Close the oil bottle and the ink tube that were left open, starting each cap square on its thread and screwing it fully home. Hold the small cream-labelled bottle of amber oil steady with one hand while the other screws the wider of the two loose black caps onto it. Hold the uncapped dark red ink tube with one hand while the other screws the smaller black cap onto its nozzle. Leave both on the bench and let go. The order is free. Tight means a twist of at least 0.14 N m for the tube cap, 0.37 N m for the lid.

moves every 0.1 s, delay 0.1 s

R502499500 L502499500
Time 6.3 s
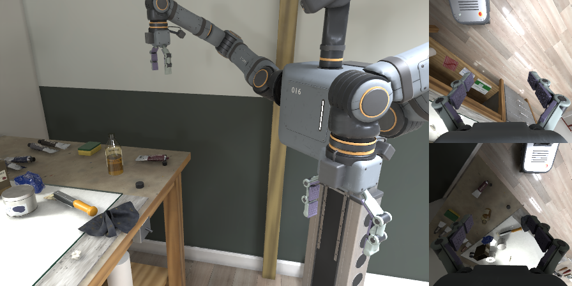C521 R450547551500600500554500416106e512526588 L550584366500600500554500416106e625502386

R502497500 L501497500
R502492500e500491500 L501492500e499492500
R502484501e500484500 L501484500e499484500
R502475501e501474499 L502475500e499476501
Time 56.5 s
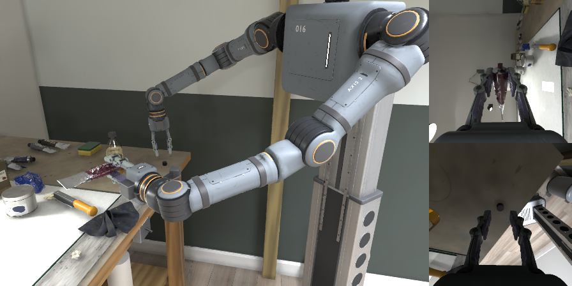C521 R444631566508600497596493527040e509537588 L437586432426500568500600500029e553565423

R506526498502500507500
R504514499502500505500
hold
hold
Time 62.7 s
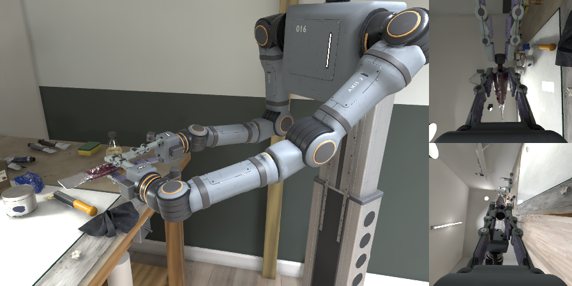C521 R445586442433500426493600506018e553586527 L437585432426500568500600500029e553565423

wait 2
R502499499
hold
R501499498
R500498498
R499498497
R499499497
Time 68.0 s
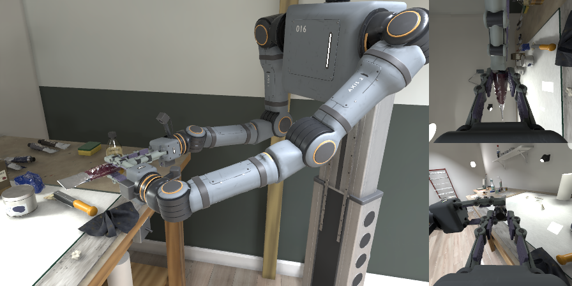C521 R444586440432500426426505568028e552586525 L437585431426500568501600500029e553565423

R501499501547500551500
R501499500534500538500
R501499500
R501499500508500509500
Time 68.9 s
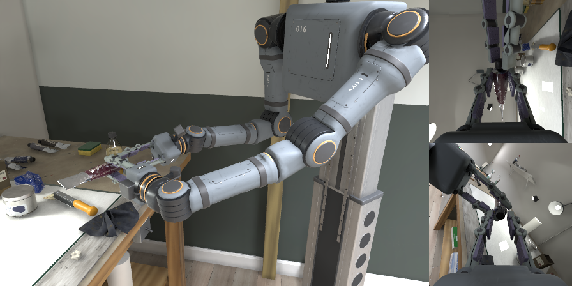C521 R443586440432500426444435552028e552586525 L437585431426500568501600500029e553565423

hold
hold
hold
R502499501
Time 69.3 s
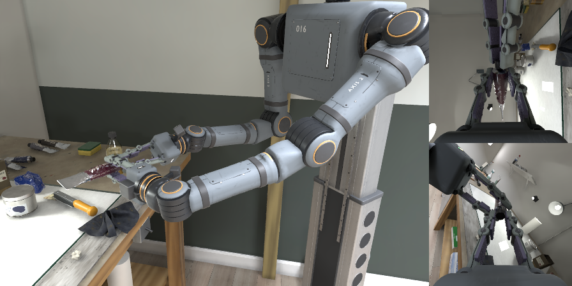C521 R443586440432500426444435551018e551586525 L437585431426500567501600500029e553565423

hold
R502499501491500491500
R502499500477500475500
R502499500463500460500
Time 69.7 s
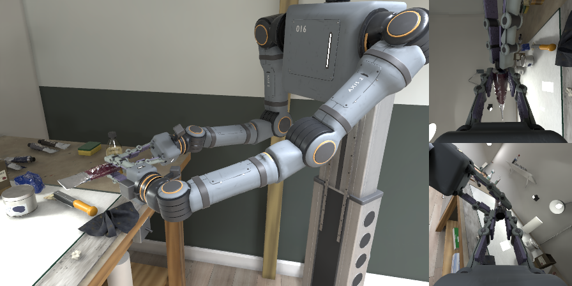C521 R443586440432500426441440554018e551586525 L437585432426500568501600500029e553565423

R502499500455500451500
R502499500452500447500
R502499500450500446500
R502498500450500446500 L502498500500500501500
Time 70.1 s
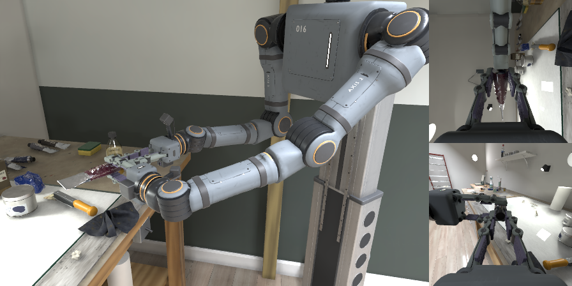C521 R444586440432500426427507567018e552586525 L437586432426501567501600500029e553565423

R502498500449500446500
R502498500457500454500
R502498500473500470500
R502499500
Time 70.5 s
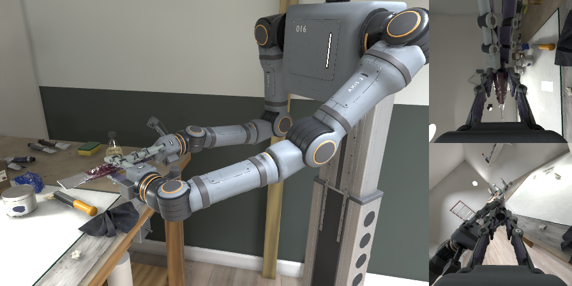C521 R444586440433500426450574545018e552586525 L437586431426501567501600499029e553565423

hold
hold
hold
R502499500499500500514
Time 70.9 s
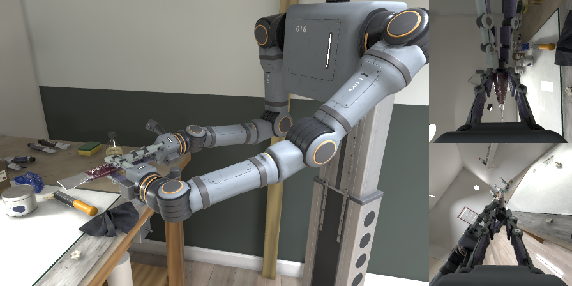C521 R444586440432500426456580541018e552586525 L437586431426501568501600500029e553565423

hold
hold
hold
R503499502501500500526
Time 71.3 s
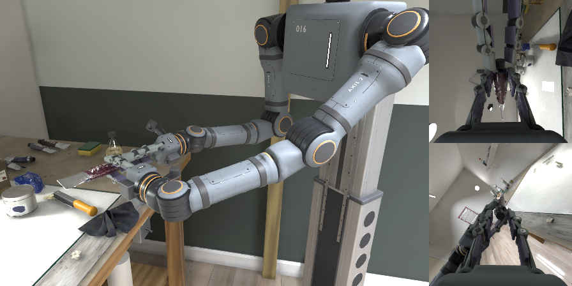C521 R444586440432500426456581540032e552586525 L437585431426500567500600500029e553565423

R510498509502499502500
R518497516506498506500
R519493513517494516500
R515490505528491526500
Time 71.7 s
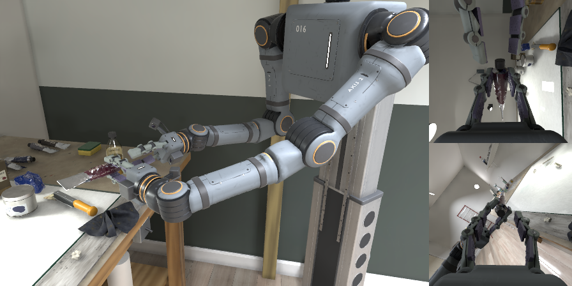C521 R447586443433501426453578542058e554586527 L437586431426500568500600500029e553565423

R507489498537488534500
R502491494540488537500
R498493494542487538500
R497493494543486537500
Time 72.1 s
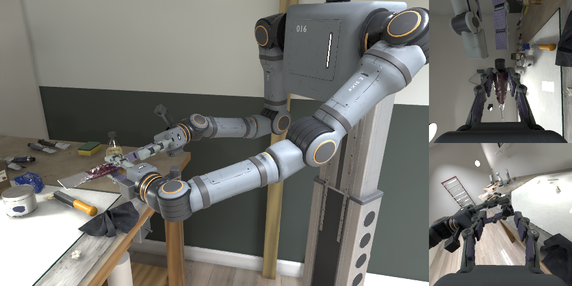C521 R449583443441509419426535558058e552586532 L437585432426500567500600500029e553565423

R497492495543484537500
R497490495543483536500
R496488495543480535500
R495486494543478534500
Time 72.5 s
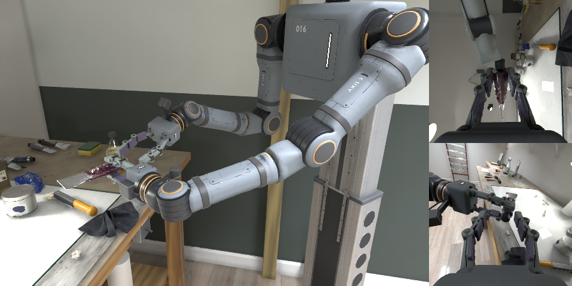C521 R448581441449526418415474545058e544586532 L437585431426500567500600500029e553565423

R493485495544475533500
R491486495545472532500
R490485496545469530500
R488485495544466527500
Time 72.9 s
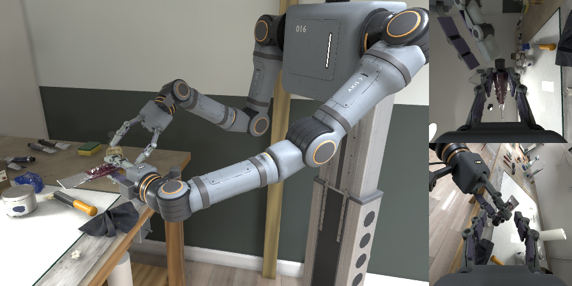C521 R445576439458548423427432498058e532585525 L437586431426500567500600500029e553565423

R487485495543463524500
R485486494543460522500
R485487493541457519500
R484489492539455516500
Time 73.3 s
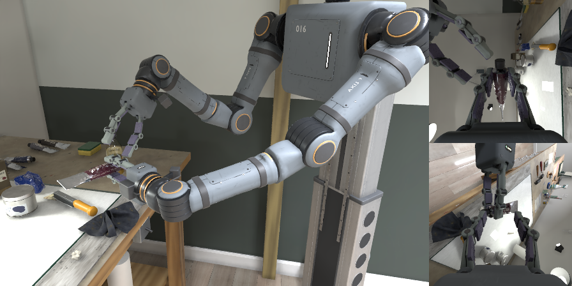C521 R440572437470572438460431439058e515578511 L437586431426500567500600500029e553565423

R484492488537453512500
R483494484536452510500
R483496479534449507500
R485497476533447506500
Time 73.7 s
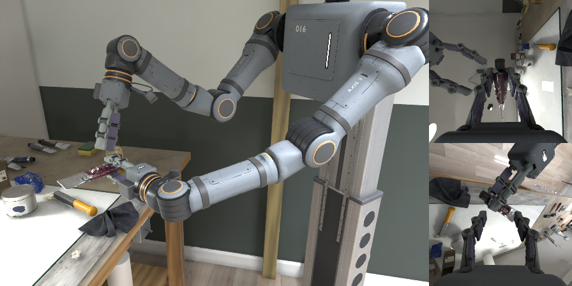C521 R433571433486591461509462408058e501563495 L437586431426500567500600500029e553566423

R490500478531446504500
R496504483529448503500
R501514490521460502500
R503525495513475501500
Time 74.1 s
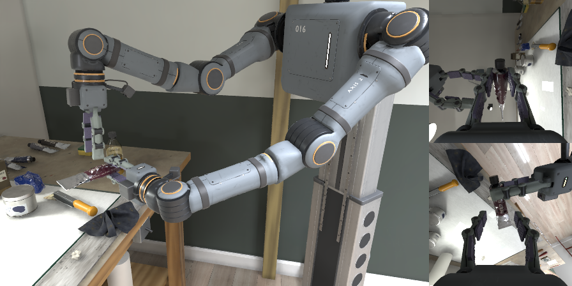C521 R429571426498599490562494422058e493540482 L437586431426500567500600500029e553566423

R503532500506488501500
R502532501
R502523502
R502513501499500501472
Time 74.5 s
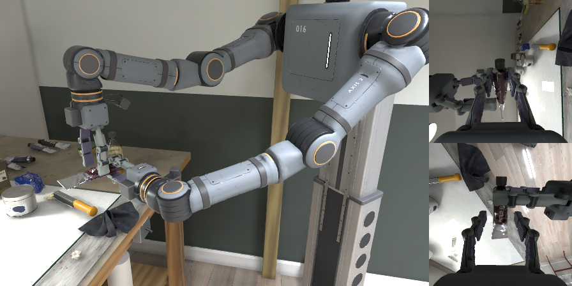C521 R429581425498600498574500433058e492533479 L437586431426500567500600500029e553566423

hold
R503500501
R503498501500500500500
hold
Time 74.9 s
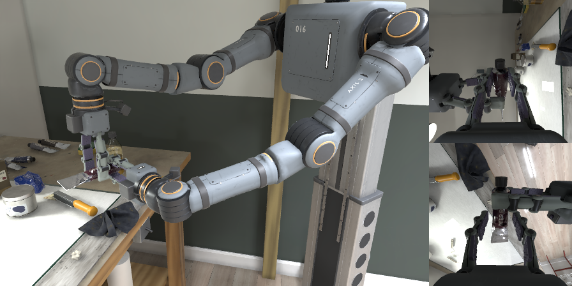C521 R429583425498600498574500433045e493535479 L437586431426500567500600500029e553566423

hold
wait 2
R503498502500500500491
hold
hold
